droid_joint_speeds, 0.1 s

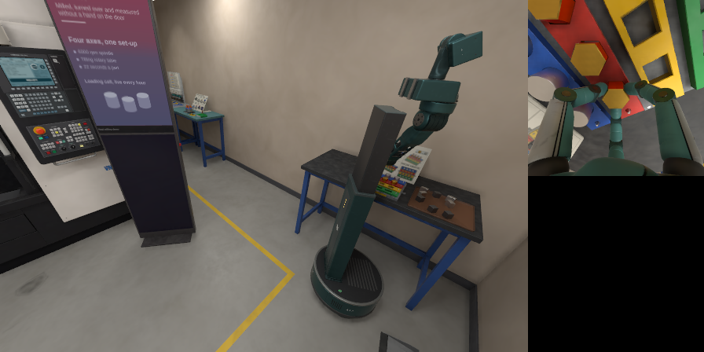R joints -103 26 70 -40 -103 -84, 55 434 50, 1 0 -100, -100 2 -1, 30, tips 0 -23 152, 20 11 151, -21 12 151. Torso joints 824. Base. Camera -509 -1096 775, -17 85 -50, 97 22 4

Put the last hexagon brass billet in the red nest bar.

[0.00, 0.01, -0.05, 0.01, 0.03, 0.02, 0.90, 0.000, -0.080, 0.040, 0.095, 0.065, 0.060, -0.095, 0.060, 0.055, 0.000, 0.000, 0.000, 0.00]
